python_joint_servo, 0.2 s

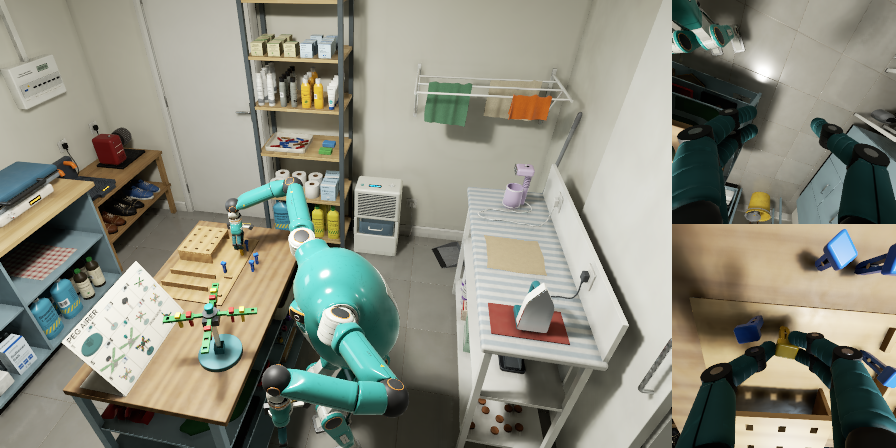R joints 105 124 -106 98 -74 71 102, 312 -617 894, 0 0 -100, 36 93 0, 15, tips 0 -17 145, 12 13 146, -12 18 147. L joints 131 129 -92 123 -71 104 103, 295 465 1042, 1 1 -100, 16 99 1, 59, tips 0 39 145, 12 -37 146, -12 -37 146. Torso joints 425. Base. Camera 322 1119 2201, -23 -78 -58, -96 29 -2
right.servo_j([1.841, 2.169, -1.857, 1.708, -1.297, 1.242, 1.778])
right.gripper.move(0.015)
right.move_thumb(0.000, -0.017, 0.145)
right.move_index(0.012, 0.013, 0.146)
right.move_middle(-0.012, 0.018, 0.147)
left.servo_j([2.291, 2.253, -1.597, 2.149, -1.246, 1.807, 1.800])
left.gripper.move(0.059)
left.move_thumb(0.000, 0.039, 0.145)
left.move_index(0.012, -0.037, 0.146)
left.move_middle(-0.012, -0.037, 0.146)
torso.move(0.425)
base.move(0.000, 0.000, 0.000)

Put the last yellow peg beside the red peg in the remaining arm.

right.servo_j([1.845, 2.182, -1.821, 1.708, -1.296, 1.284, 1.778])
right.gripper.move(0.000)
right.move_thumb(0.000, -0.011, 0.143)
right.move_index(0.012, 0.012, 0.146)
right.move_middle(-0.012, 0.010, 0.144)
left.servo_j([2.291, 2.254, -1.597, 2.149, -1.246, 1.807, 1.799])
left.gripper.move(0.060)
left.move_index(0.012, -0.038, 0.146)
left.move_middle(-0.012, -0.038, 0.146)
